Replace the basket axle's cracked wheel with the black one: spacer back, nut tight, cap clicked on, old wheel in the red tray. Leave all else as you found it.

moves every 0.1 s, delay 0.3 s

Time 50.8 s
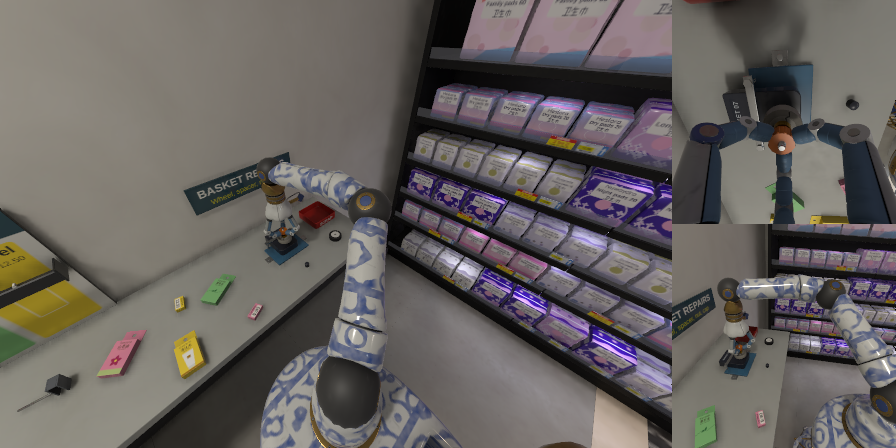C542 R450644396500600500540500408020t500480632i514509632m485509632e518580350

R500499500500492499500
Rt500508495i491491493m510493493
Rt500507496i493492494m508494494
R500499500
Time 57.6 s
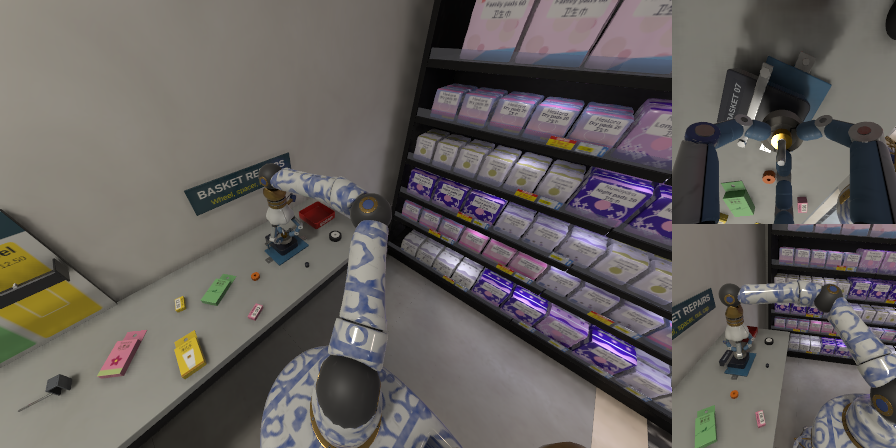C542 R450648397500600500563500423032t500476632i521512632m480512632e519584352

Rt500505501i496498501m504498501
Rt500505500
Rt500504500i495498500m504497500
R500500501t500504500i495497500m504497500
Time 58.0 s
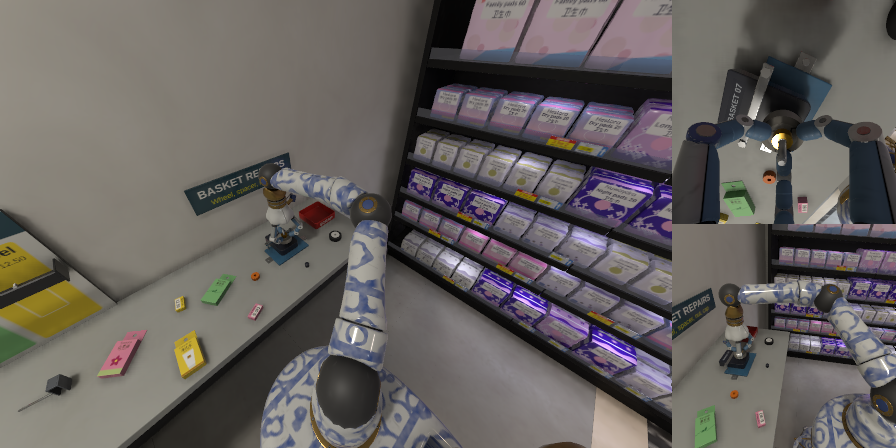C542 R450648397500600500563500423028t500478633i519511633m481511633e518584352

Rm504497500
Rt500499500i500499500m502499500
Rt500501498i497498497m503498497
Rt500504496i493496495m507497495
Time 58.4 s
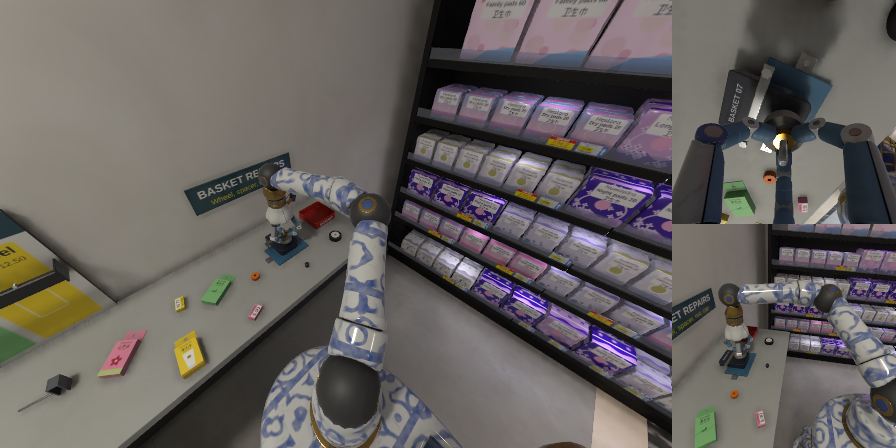C542 R450648397500600500563500423018t500482633i515509633m485508633e518584352

Rt500507496i490495494m509495494
Ri491496495m508496495
Ri492496495
Rt500505497
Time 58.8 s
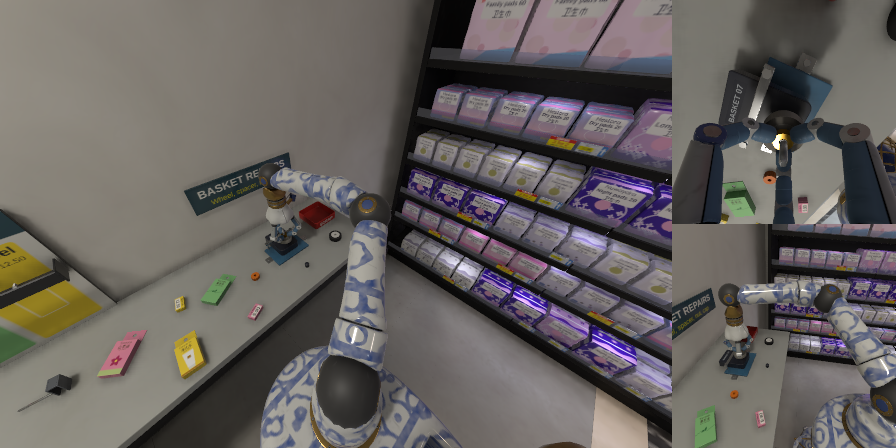C542 R450648397500600500563500423016t500483632i514507632m486508632e518584352

hold
R500499500m508495495
R500492500
R500483499
R500473499e497492496
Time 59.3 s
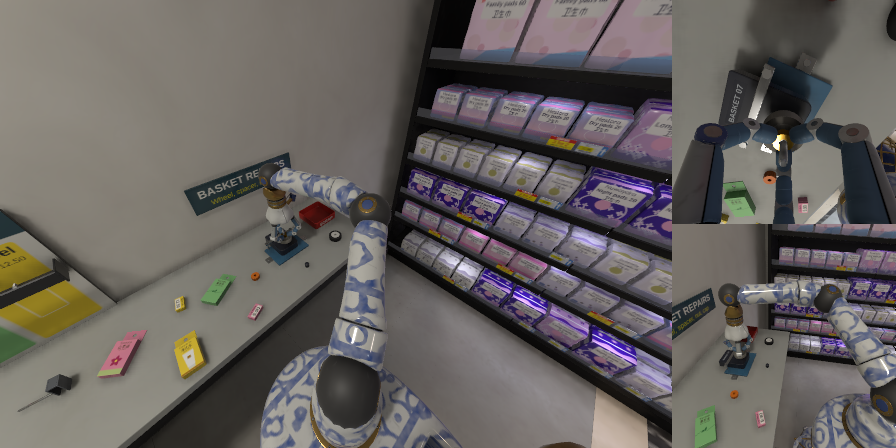C542 R450648397500600500563500423016t500483632i514507632m486508632e518584352

R500466498e496490495
R500472494
R499483487
R500495475
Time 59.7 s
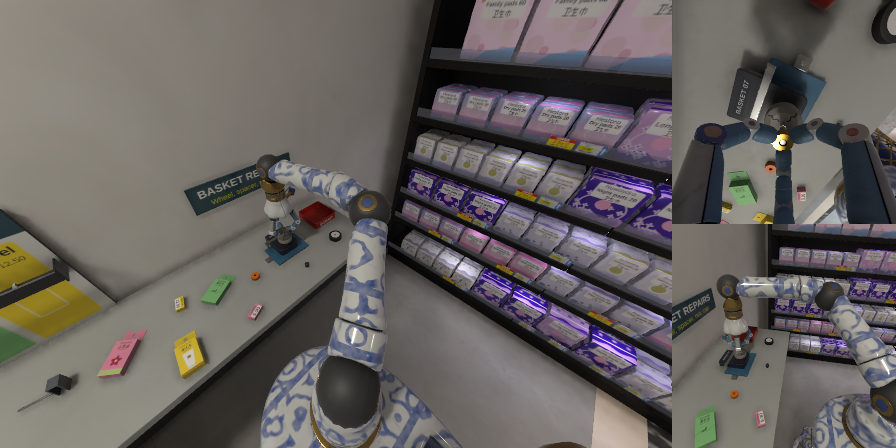C542 R450638397500600500563500423016t500483632i514507632m486508632e517580350

R499503463
R499507453
R499510449e518491489
R500515450
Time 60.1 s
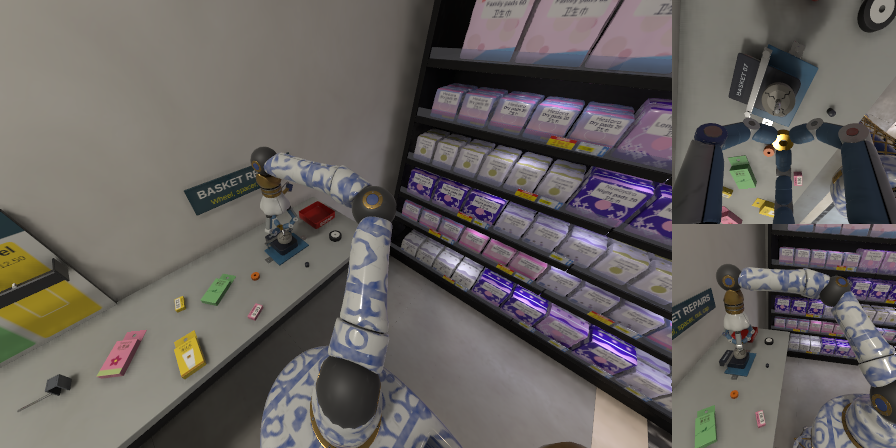C542 R450634387500600501563501423016t500483632i514507632m486508632e521575346

R500519454
R499523464
R499528476
R500537488
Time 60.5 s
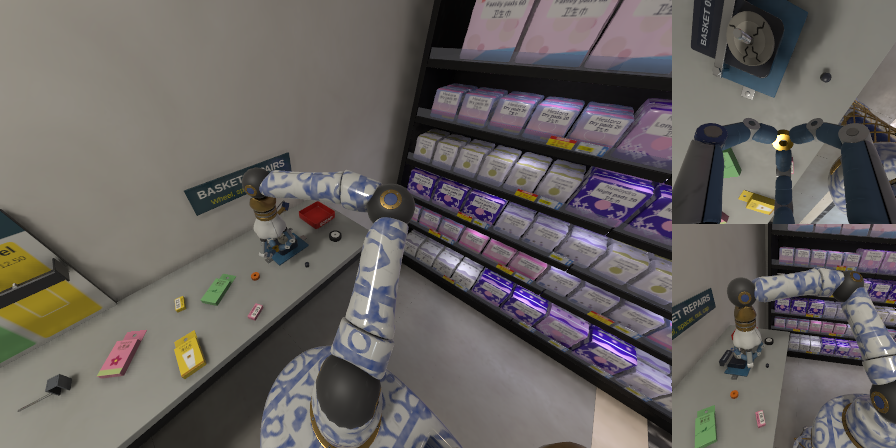C542 R450640366500600501563501423016t500483632i514507632m486508632e528571342

R500542496e499517512
R500540500e498518513
R500534500e497515510
R500523500e498510506
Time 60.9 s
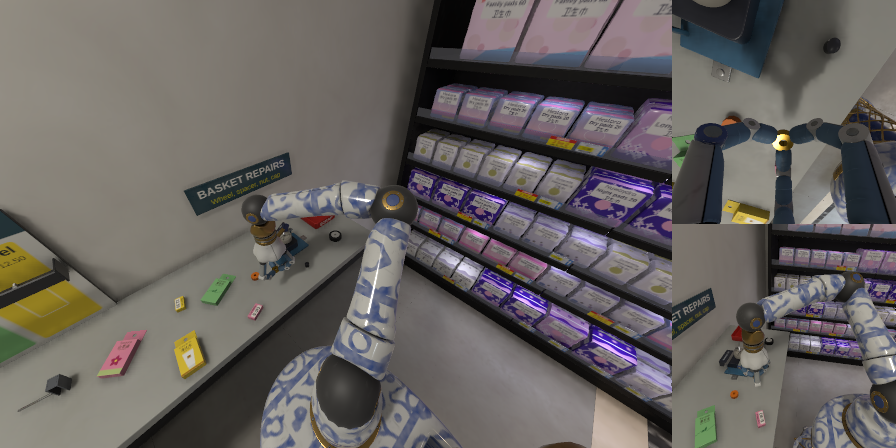C542 R450655359500600500563500423016t500483632i514507632m486508632e528575344

R500513500e499506504
R500506500501500500500
hold
hold
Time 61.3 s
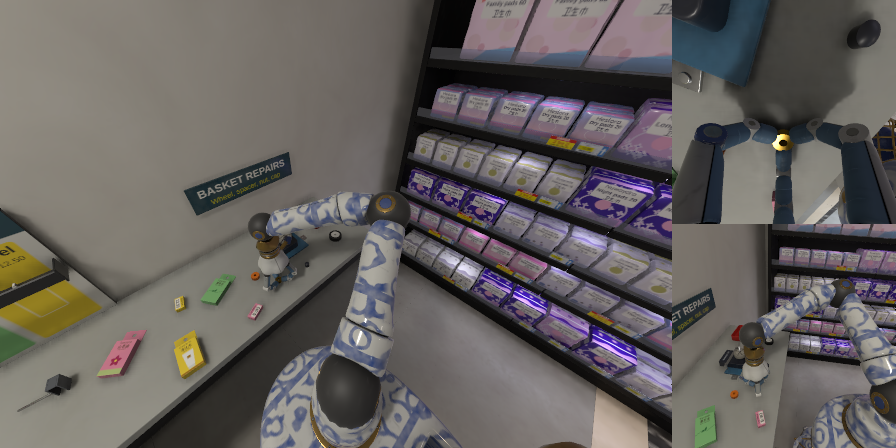C542 R450666359500600500563500423016t500483632i514507632m486508631e527579347

R500500500
hold
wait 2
R500500500
hold
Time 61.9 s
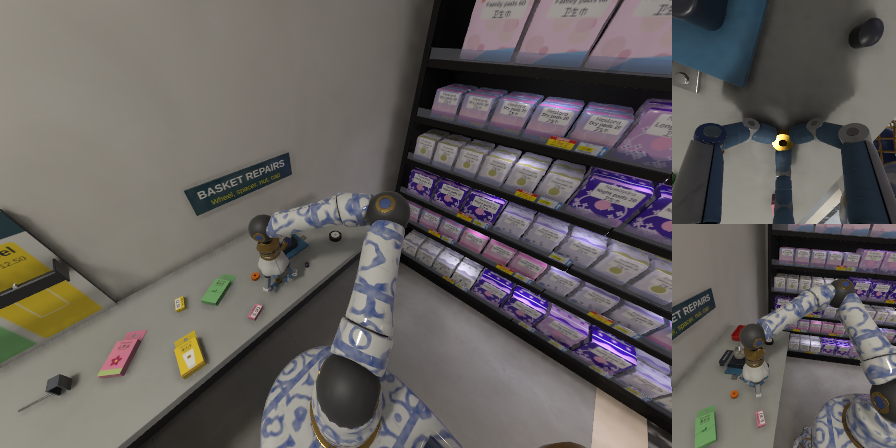C542 R450666359500600500563500423016t500483632i514507631m486507631e527579347

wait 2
Rt500505498i492498496m507495496
R500501500500501500500t500502499i496499498m504498498
R500502501500502500500t500499500i500499500m501500500
R499502501500503500500i501500500m499501500
R499502500500504500500t500498500i502501500m498501500
R500502500500504500500t500498500i502501500
R500501500500503500500t500496501i503502501m496502501
